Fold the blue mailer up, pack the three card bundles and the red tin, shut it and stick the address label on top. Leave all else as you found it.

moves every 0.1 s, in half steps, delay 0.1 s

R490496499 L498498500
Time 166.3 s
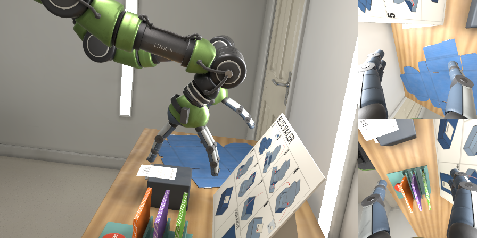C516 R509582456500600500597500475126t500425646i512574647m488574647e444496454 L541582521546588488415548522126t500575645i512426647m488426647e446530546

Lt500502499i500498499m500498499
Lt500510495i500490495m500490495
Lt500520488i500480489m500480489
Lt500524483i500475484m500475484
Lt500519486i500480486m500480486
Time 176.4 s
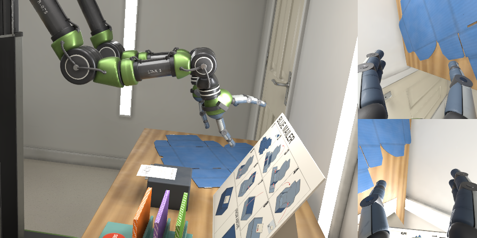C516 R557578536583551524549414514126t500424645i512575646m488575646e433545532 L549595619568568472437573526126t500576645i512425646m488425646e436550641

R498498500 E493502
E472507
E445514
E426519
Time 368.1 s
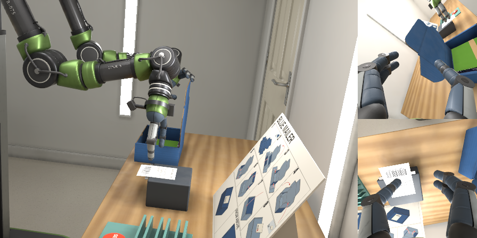C516 R490594505500600509516491598068t500457646i512541647m488542647e408550531 L509572617536507407444582485073t500545646i512455647m488455647e413553654

R470510332 Lt500495500i500505500m500505500
R468518334 Lt500496500i500505500
R466528337496500500500 Lt500496500i500503500
R463542341492498501500 Lt500490499i500507499m500507499
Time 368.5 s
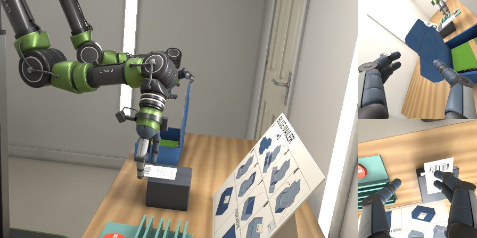C516 R486596476498599511518490598068t500457646i512541647m488542647e410547520 L509572616536507407444582485066t500542645i512459647m488458647e413553654

R461550345490496499500 Lt500499500i500501500m500501500
R460558353490496497500 Lt500502500
R461556365489494495500
R466548393489494495500 Lm500499500
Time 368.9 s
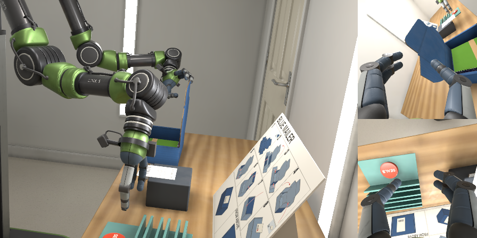C516 R480604450498600507516493598068t500457646i512541647m488542647e411544510 L509572616536508407444582485060t500538645i512462647m488461647e413553654

R473534422
R485520457494498497500
R494508481
hold
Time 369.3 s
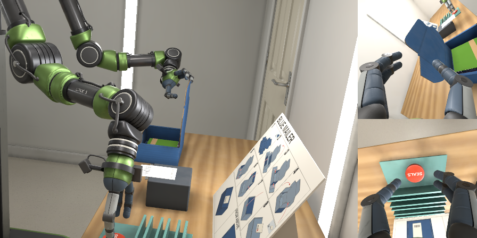C516 R475611434500600503514497599068t500457646i512541647m488542647e411542503 L509572616536508407444582485063t500541645i512461647m488460647e413553654

hold
hold
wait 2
R498498504 L498498502
L498498504
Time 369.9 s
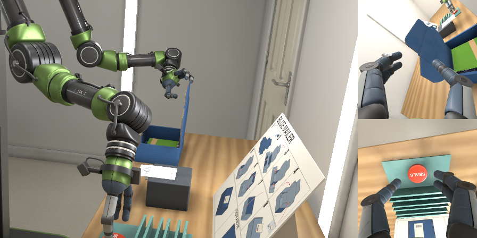C516 R475611434500600502513498599068t500457646i512541647m488542647e410542503 L509572616536508407444582485063t500541645i512461647m488460647e413553654

R498496504
hold
hold
R498498502
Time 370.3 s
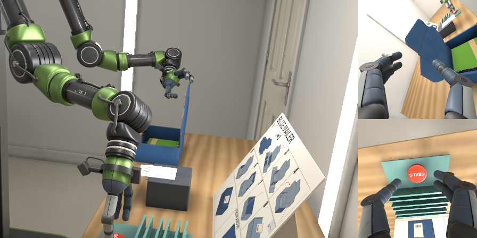C516 R475611434500600502513498599068t500457646i512541647m488542647e410542503 L509572617536508407444582485063t500541645i512461647m488460647e414553654

hold
R498500502
R498514502
R498530500
R498542500
R498542500
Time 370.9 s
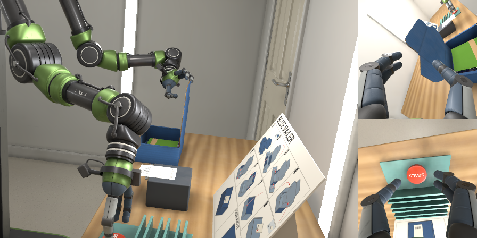C516 R475613434500600502513498599068t500457646i512541647m488542647e411541503 L509572617536508407444582485063t500541645i512461647m488460647e414553654

R498530502
hold
hold
hold
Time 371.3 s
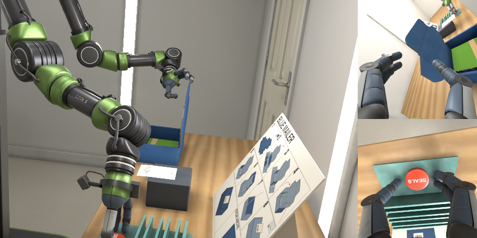C516 R476619434500600502513498599068t500457646i512541647m488542647e412540502 L509572617536508407444582485063t500541645i512461647m488460647e414553654

hold
Rt500505500i500495500m500495500
hold
Ri500495500
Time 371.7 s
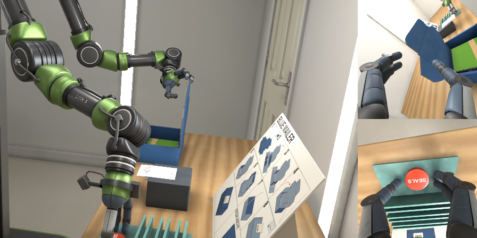C516 R476619434500600502513498599065t500458645i512540647m488540647e412540502 L509572617536508407444582485063t500541645i512461647m488460647e413553654

Rt500505500i500495500m500495500
Rt500505500i500495500m500495500
Rt500505500i500495500m500495500
Rt500505500i500495500m500494500
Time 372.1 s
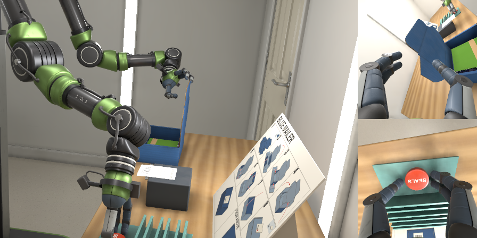C516 R476619434500600502513498599055t500463645i512534647m488535647e412540502 L509572617536508407444582485063t500541645i512461647m488460647e414553654

Rt500505500i500494500m500494500
Rt500505500i500494500m500494500
Rt500505500i500494500m500494500
Rt500501500i500499500m500494500
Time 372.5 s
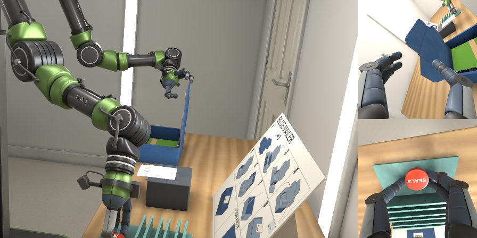C516 R476619434500600502513498599045t500467646i512529647m488528647e412540502 L509572617536507407444582485063t500541645i512461647m488460647e414553654

Rm500498500
Rt500505499i500496499m500497499
Rt500509498i500492498m500494498
Rt500513497i500490497m500491497
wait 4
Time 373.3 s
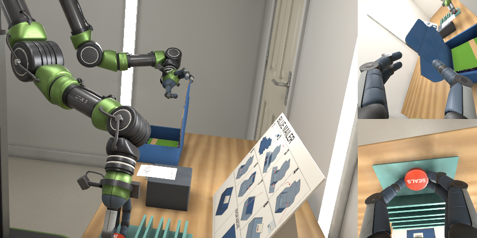C516 R476619434500600502513498599042t500468645i512527646m488526647e412540502 L509572617536508407444582485063t500541645i512461647m488460647e414553654

hold
R498480500
R498460502
R502446514
R507444531500500502500
R517444563500502504500
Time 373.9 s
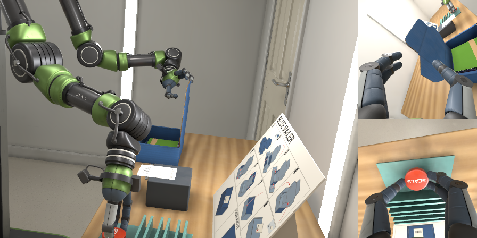C516 R476614434500600502513498599041t500468645i512527646m488526647e411542503 L509572617536508407444582485063t500541645i512461647m488460647e414553654

R526440590501502506500
R531436617501502506500
R535432635
R534432645500502502500
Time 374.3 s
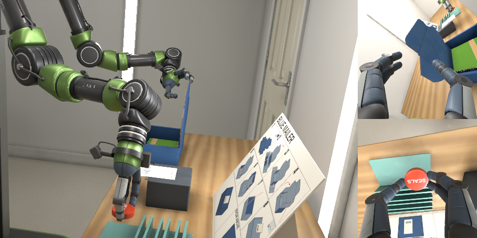C516 R479605447498600502514498599041t500468645i512527646m488526647e410545510 L509572617536508407444582485063t500541645i512461647m488460647e413553654

R532434649
R531442654500500500500
R531450656500498498500
R527464660500498496500
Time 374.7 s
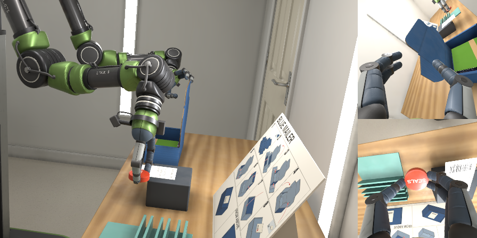C516 R485594471497600501515499599041t500468645i512527646m488526647e409548520 L509572617536507407444582485063t500541645i512461647m488460647e414553654

R526478662499498494500
R522492665501496494500
R520500665501494492500
R516506665501494490500
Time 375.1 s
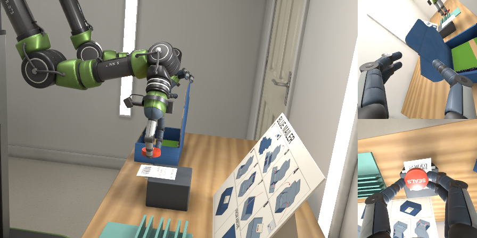C516 R490590498500600500514500599041t500468645i512527646m488526647e408550530 L509572617536507407444582485063t500541645i512461647m488460647e414553654

R514510663503494490500
R512514664503494490500
R512516664503492488500
R508518664503494488500
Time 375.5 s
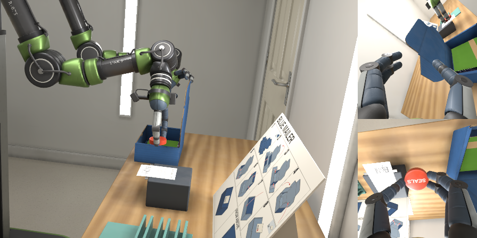C516 R493591526506600501510499599041t500468645i512527646m488526647e406551539 L509572617536507407444582485063t500541645i512461647m488460647e413553654

R504520665503494488500
R500524663503496488500
R495526659501498490500
R490526648501504494500
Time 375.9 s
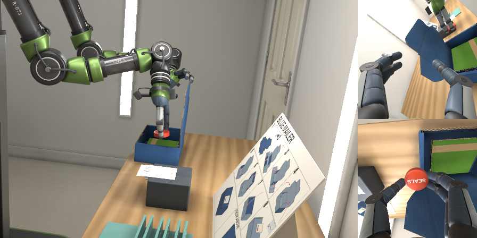C516 R495595553513599501507498600041t500468645i512527646m488526647e406551548 L509572617536507407444582485063t500541645i512461647m488460647e414553654

R488522630502506496500
R489518598500508500500
R491520565501506506500
R498534534502504516500
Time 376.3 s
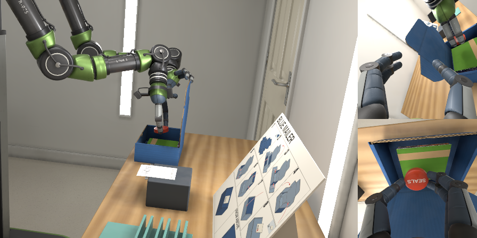C516 R493599576516599500509498600041t500468645i512527646m488526647e408548557 L509572617536507407444582485063t500541645i512461647m488460647e414553654

R504552514504502522500
R506556501505500524500
R504552498504500520500
R500542498
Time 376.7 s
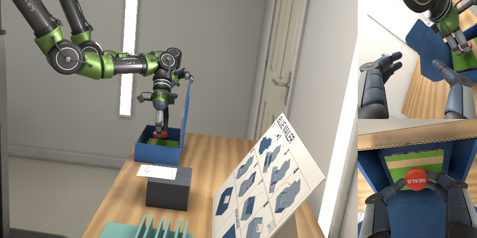C516 R494607580506600501511498599041t500468645i512527646m488526647e414544560 L509572617536507407444582485063t500541645i512461647m488460647e414553654

R498536496
hold
hold
R498502498
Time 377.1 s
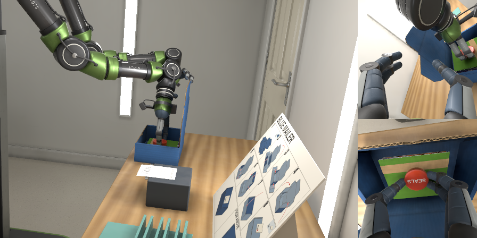C516 R494613580500600502511498599041t500468645i512527646m488526647e418541561 L509572617536507407444582485063t500541645i512461647m488460647e413553654

hold
hold
hold
hold
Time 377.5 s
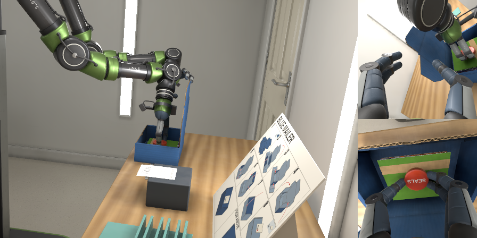C516 R494614580500600502511498599041t500468645i512527646m488526647e418541561 L509572617536507407444582485063t500541645i512461647m488460647e413553654

hold
R498498496
R497498494
hold
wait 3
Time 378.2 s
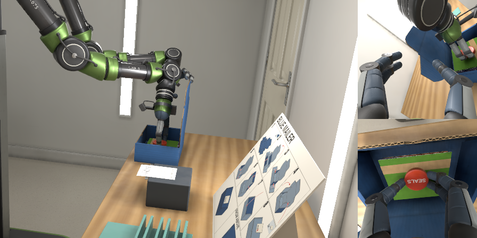C516 R494614580500600502511498599042t500468645i512527647m488526647e418541561 L509572617536507407444582485063t500541645i512461647m488460647e413553654

Rt500506499i500496499m500496499
Rt500499500i500499500m500499500
Rt500498500i500501500m500501500
Rt500497500i500503500m500503500
Rt500497500i500504500m500504500
Rt500492500i500510500m500512500
Rt500493500i500510500m500511500
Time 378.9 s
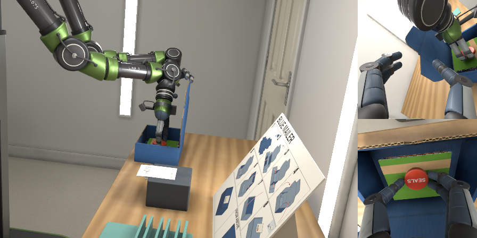C516 R494614580500600502511498599049t500464645i512530647m488529647e418541561 L509572617536507407444582485063t500541645i512461647m488460647e413553654

Rt500497500m500509500
hold
hold
R498488498
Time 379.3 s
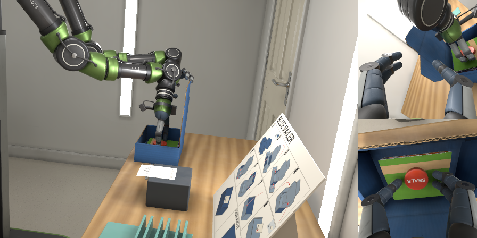C516 R494614580500600502511498599063t500459645i512539647m488539647e418541561 L509572617536507407444582485063t500541645i512461647m488460647e413553654

R498466498
R498450498500500498500
R498444500499498494500
R498454502498498484500
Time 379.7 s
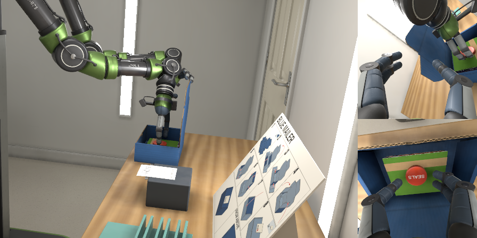C516 R494608580501600502511498599063t500459645i512539647m488539647e417542560 L509572617536507407444582485063t500541645i512461647m488460647e413553654

R496470504497496468500
R491486507495498450500
R481492508493500434500
R469494507492504422500
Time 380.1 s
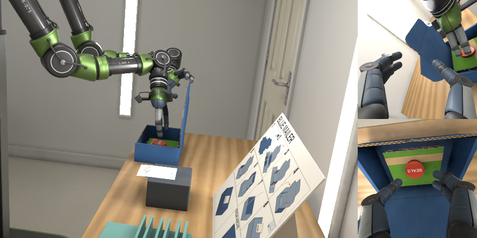C516 R494604581520598500509498600063t500459645i512539647m488539647e409547559 L509572617536507407444582485063t500541645i512461647m488460647e413553654

R456494507495504416500
R448494504499504414500
R442492502503500413500
R439492499505496415500
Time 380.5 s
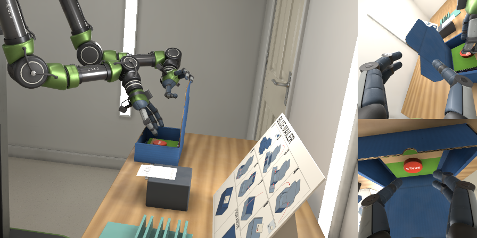C516 R488603582562578496510496599063t500459645i512539647m488539647e388556552 L509572617536507407444582485063t500541645i512461647m488460647e414553654

R441490496507490421500
R447492496509488433500
R457496497509488449500
R474508497506492467500
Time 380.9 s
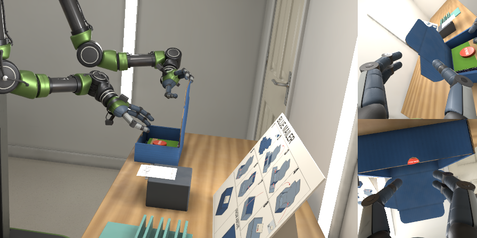C516 R480600582589545502503490599063t500459645i512539647m488539647e370560541 L509572617536507407444582485063t500541645i512461647m488460647e414553654

R490524497504494481500
R502536498
R506540497
R506534497
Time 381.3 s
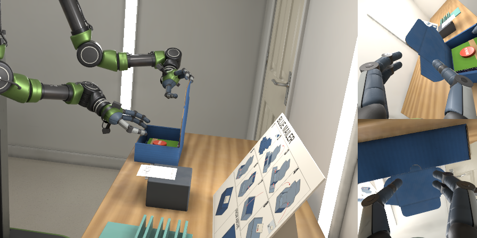C516 R478604582594534506498487599063t500459645i512539647m488539647e366560537 L509572617536507407444582485063t500541645i512461647m488460647e414553654

hold
hold
hold
Rt500499500
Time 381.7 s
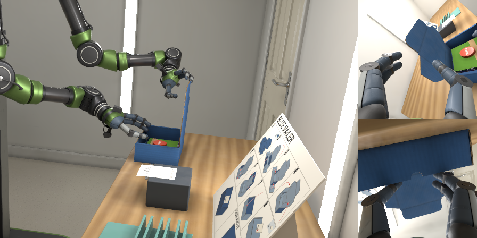C516 R479606582594533506498486599063t500460645i512540647m488539647e367560538 L509572617536507407444582485063t500541645i512461647m488460647e414553654

hold
L500498498
R496508498t500499501 L503498492498502500500
L510498479498504500500
L524500457498504500500
L533500436498504500500
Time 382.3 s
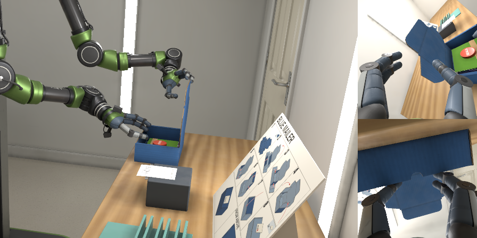C516 R479607582594534506498486599064t500459646i512540646m488539647e367560538 L510572616536507407444582485063t500541645i512461647m488460647e415552654

L536498424
L530498424498502502500
Rt500501500 L517498430500502502500
L503498439
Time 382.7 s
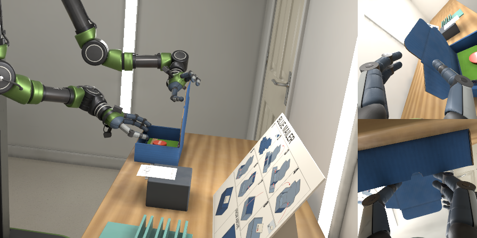C516 R479607582594534506498486599064t500459646i512540646m488539647e367560538 L515572605534506406444581485063t500541645i512461647m488460647e420550652

Rt500501499 L495498452502502496500
L493498469505502487500
L493500487511504471500
L494502501517504452500
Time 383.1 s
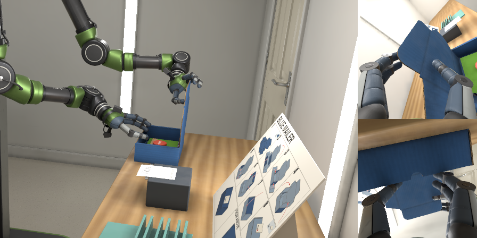C516 R479607582594534506498486599063t500460645i512540646m488539647e367560538 L516572596533506406445582486063t500541645i512461647m488460647e421550649

L489504509523506435500
Rt500499500 L483504512528506425500
L477504515530506420500
L473506515531506418500
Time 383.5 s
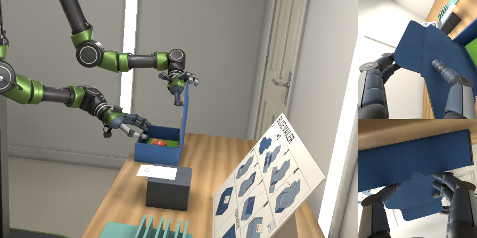C516 R479607582594534506498486599063t500460645i512540646m488539647e367560538 L514572597531507405474596498064t500541645i512460647m488460647e415553648

L474512517531504416500
Rt500499501 L474520517529502418500
L477532515524502429500i500502500
L483540512520500444500
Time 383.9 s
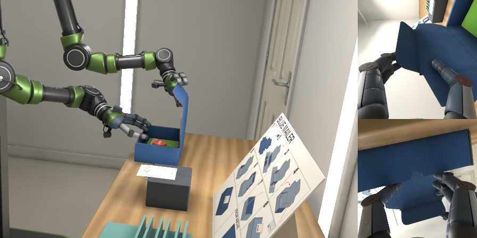C516 R479607582594534506498486599063t500459645i512540646m488539647e368560538 L509574599531508405519597515062t500539645i512459647m488460647e403557648

Ri500499501 L491544509512498464500i500503499
L496544504505496487500t500506501i500505499
L496542500493496513500t500507501
Ri500499500 L494538497486494536500t500508501i500508499
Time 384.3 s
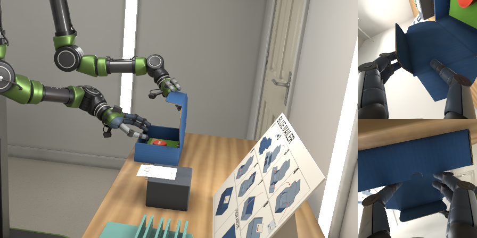C516 R479607582594533506498486599064t500459646i512540647m488539647e368560538 L507580600533509406541589523061t500536645i512456647m488460647e395558648

Rt500501500 L489534493478494557500t500506500i500510499
L487532491474494571500t500501500i500511499
L487530489472494577500t500498500i500511499
L491528489472494577500m500505500
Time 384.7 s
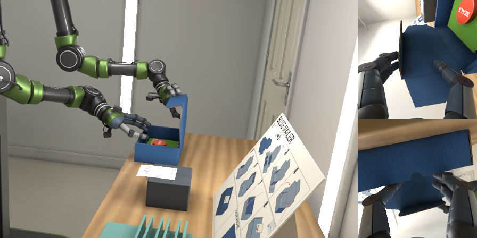C516 R479607582594534506498486599063t500459646i512540647m488539647e368560538 L506586600534507406516598513070t500544646i512458646m488456647e398558648

Rt500500499 L495522490477494565500i500508500m500509500
L497520492483496550500m500513500
Ri500499499 L499514494489498531500i500503501m500518500
Li500497501m500520500
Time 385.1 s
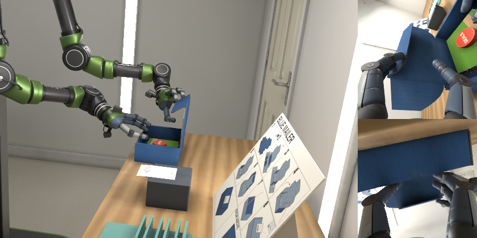C516 R479607582594534506498486599063t500459645i512540647m488539647e368560538 L505589598535507407480598500067t500542646i512466646m488448646e404556648

L498502500502500498500i500494501m500521499
L496494504510502479500i500494500m500518498
L495482507518502460500m500516498
L495470509520504447500
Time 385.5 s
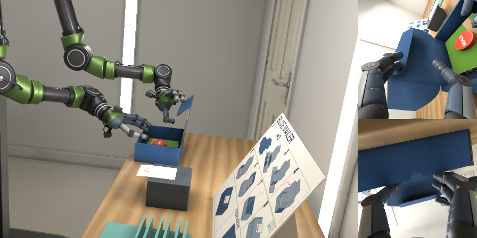C516 R479607582594534506498486599063t500459645i512540646m488539647e368560538 L505589598535507406478598499062t500542646i512463647m488462646e404556648

Ri500499501 L495462513521504449500m500508499
Rt500500501 L496454519516502458500m500504500
Ri500499501 L496448537509500475500m500501500
L496444557m500498501
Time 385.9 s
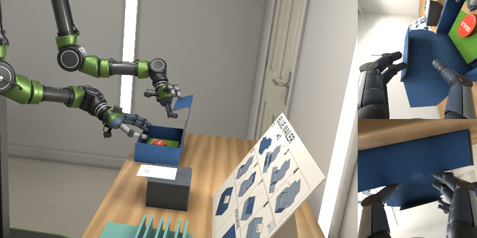C516 R479607582594534506498486599063t500459645i512540647m488539647e368560538 L504584600535508407506599511059t500541646i512461647m488469646e398558648

L497454565500500500500m500497501
L501466560496500504500m500494501
L500482540m500493500
Ri500499500 Lm500494500
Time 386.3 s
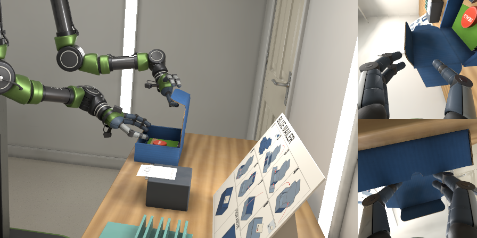C516 R479607582594534506498486599063t500459646i512540647m488539647e368560538 L504576609535508407510599512061t500541646i512461647m488467647e397558649

Lm500496500
L498498502
hold
hold
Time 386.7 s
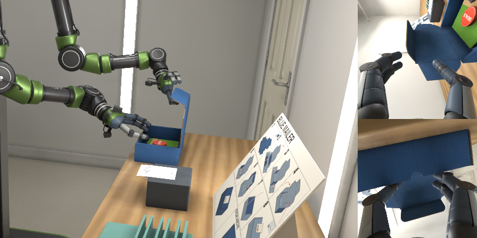C516 R479607582594534506498486599063t500459646i512540647m488539647e367560538 L504575612535507407509599511063t500541646i512461647m488461647e398558650

L507506511499506494500
Rt500499499 L519514524498514486500
L533526543497526476500
L546534555497532468500
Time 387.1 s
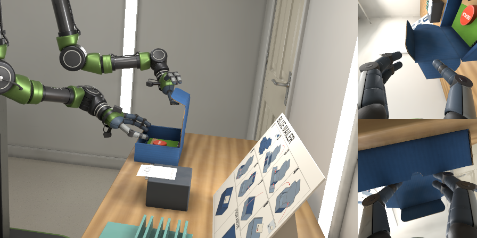C516 R479607582594534506498486599063t500459646i512540647m488539647e368560538 L505576614532506406512599511063t500541646i512461647m488461647e400557651

L554536552494536460500
L558534538493534458500
L554528518494530460500
R496508496 L546524501496522466500
